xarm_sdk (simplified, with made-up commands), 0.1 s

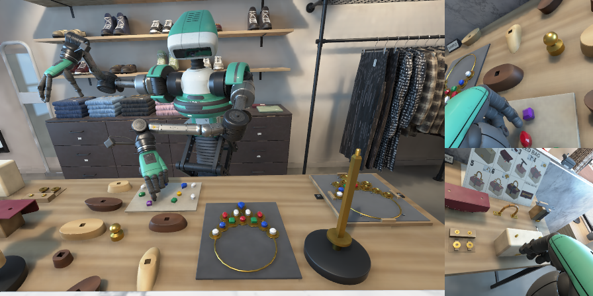R 449 -391 312, 0 0 -100, 94 -34 0, 96, tips 15 -12 123, 21 106 124, 4 106 125, -13 107 122, -28 104 102. L 573 39 23, 0 0 -100, -68 -73 0, 17, tips 15 -25 124, 15 -70 125, 6 -44 74, -10 -40 66, -21 -39 60. Base. Camera 1066 451 421, -88 -29 -38, -30 95 -3
right.set_servo_cartesian([448.7, -390.7, 311.6, -179.9, 0.1, 70.0])
right.set_gripper_position(850)
right.move_thumb(14.9, -12.0, 123.1)
right.move_index(21.1, 105.6, 124.2)
right.move_middle(3.9, 106.3, 125.3)
right.move_ring(-12.6, 106.7, 121.6)
right.move_little(-28.1, 104.4, 102.2)
left.set_servo_cartesian([573.1, 39.3, 23.3, 179.9, -0.2, -43.1])
left.set_gripper_position(153)
left.move_thumb(14.6, -24.5, 124.0)
left.move_index(14.8, -69.9, 125.2)
left.move_middle(6.4, -43.7, 73.9)
left.move_ring(-9.8, -40.3, 66.0)
left.move_little(-21.4, -39.1, 59.8)
base.move(0.0, 0.0, 0.0)

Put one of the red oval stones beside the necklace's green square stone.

right.set_servo_cartesian([448.7, -390.7, 311.5, -179.9, 0.1, 70.0])
left.set_servo_cartesian([573.1, 39.2, 20.1, 179.8, -0.3, -43.1])
left.set_gripper_position(151)
left.move_thumb(14.5, -25.0, 124.0)
left.move_index(14.6, -69.6, 125.1)
left.move_middle(6.3, -43.9, 73.7)
left.move_ring(-9.8, -41.0, 66.1)
left.move_little(-20.6, -39.3, 59.4)
